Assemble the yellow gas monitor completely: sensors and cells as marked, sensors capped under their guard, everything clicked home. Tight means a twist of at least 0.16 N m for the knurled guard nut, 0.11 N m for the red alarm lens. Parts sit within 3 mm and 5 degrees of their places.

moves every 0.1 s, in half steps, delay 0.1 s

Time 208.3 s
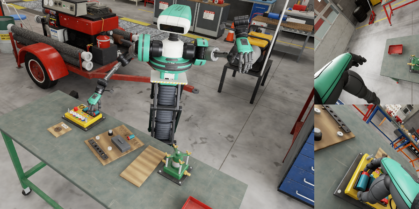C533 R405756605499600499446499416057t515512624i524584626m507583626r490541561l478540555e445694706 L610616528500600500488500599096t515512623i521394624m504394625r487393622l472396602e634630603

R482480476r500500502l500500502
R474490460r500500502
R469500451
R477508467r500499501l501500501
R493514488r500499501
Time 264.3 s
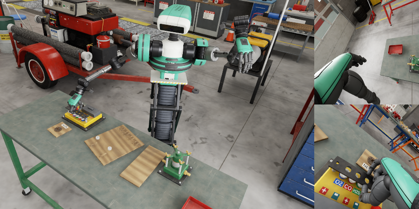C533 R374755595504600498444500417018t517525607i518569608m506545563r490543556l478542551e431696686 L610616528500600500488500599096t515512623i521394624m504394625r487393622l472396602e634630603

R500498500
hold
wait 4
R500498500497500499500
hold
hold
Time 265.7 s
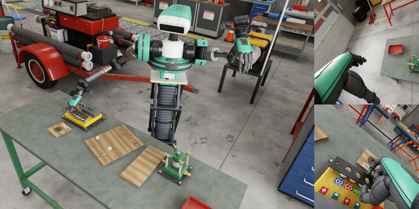C533 R373756594504600496443499418018t517525607i518569608m506545563r490543556l478542551e432697686 L610616528500600500488500599096t515512623i521394624m504394625r487393622l472396602e634630603

R501508502
R501510502
R501512502
R500510500
R500508500
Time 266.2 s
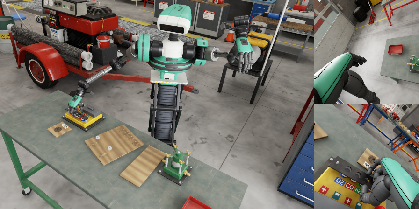C533 R374759595503600496444498418018t517525607i518569608m506545563r490543556l478542551e433698686 L610616528500600500488500599096t515512623i521394624m504394625r487393622l472396602e634630603

R500506500
hold
hold
Rt501507498i500493497
R500498500t500502499i500498499
R500496500t500499500i500501500
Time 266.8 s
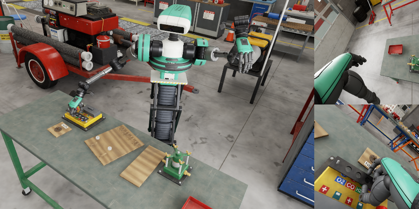C533 R374760594503600496444498418018t517525607i517569608m506545563r490543556l478542551e433698685 L610616528500600500488500599096t515512623i521394624m504394625r487393622l472396602e634630603

Rt500498500
Rt500497500i500503500
Rt500496500i500504500m500499502r500499501l500499501
R500498500t499494500i499506500m500499505r500499502l501498503
R500496500m500498507r500497504l500499502
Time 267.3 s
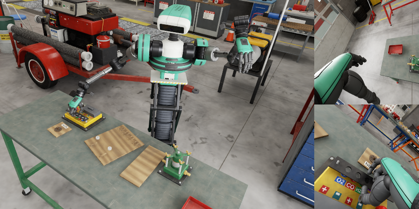C533 R374760595503600496443498418022t517522607i517572608m506545564r490543557l478542552e433698686 L610616528500600500488500599096t515512623i521394624m504394625r487393622l472396602e634630603

R500488500m500499507r500497504l501499505
R500480500m500500506r500499506
R500470500r500500505l500500503
R500464500l500500502
R500472500m500500501r500500502l500500502
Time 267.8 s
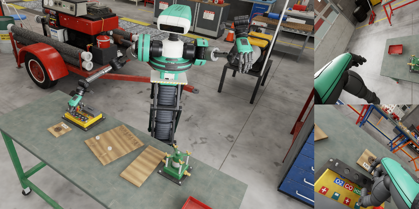C533 R374755595503600496443498418028t516517607i517576608m506544573r490540564l478540557e432696687 L610616528500600500488500599096t515512623i521394624m504394625r487393622l472396602e634630603

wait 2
Rl501499501
hold
Rt501498503i499503505m500500504r500500501
Rt503491512i500513514m499501520r500498512l500499504
Rt501481516i502523516m498522542r498512541l500501525
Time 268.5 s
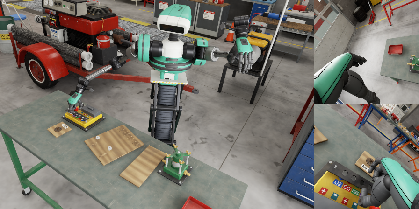C533 R374753595503600496443498418030t517516608i516578611m506543576r490540566l479539560e432696687 L610616528500600500488500599096t515512623i521394624m504394625r487393622l472396602e634630603

Rt498475513i504524510m498555546r497546554l497524546
Rt497480505i505515503m499554530r497562542l492558540
Rt499490501m500541510r499551517l492563518
Rt499496499i502501500m500519500r500527501
Rr500513498l500517494
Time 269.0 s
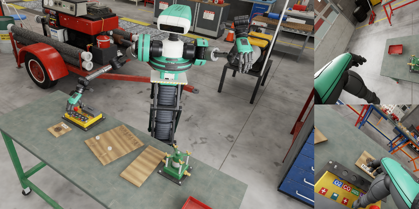C533 R374753595503600496444498418096t516489623i521605624m504600626r487598623l472595607e432696687 L610616528500600500488500599096t515512623i521394624m504394625r487393622l472396602e634630603

Rl501506497
R500498500t500506501i500497501m500498500r500500499l501498501
R501490497t500512501i500492501m500491500r500491500l500493504
R505480493501500502500t500515501i500488501m500489500r500488500
R517476482t500513500m500489500r500489500l500492504
